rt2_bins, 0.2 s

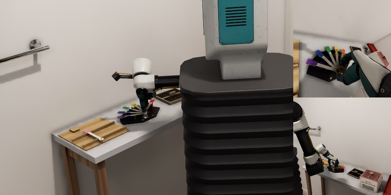R 323 -414 51, 0 0 -100, 5 -100 0, 31, tips 15 23 124, 24 69 126, 6 70 125, -10 40 65, -22 40 58. Base. Camera 80 1389 840, 12 -92 -38, -99 -9 -9

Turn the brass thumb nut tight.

0 127 127 128 127 128 207 170 128 128 128 128 128 128 128 128 128 128 128 128 128 128 128 128 128 128
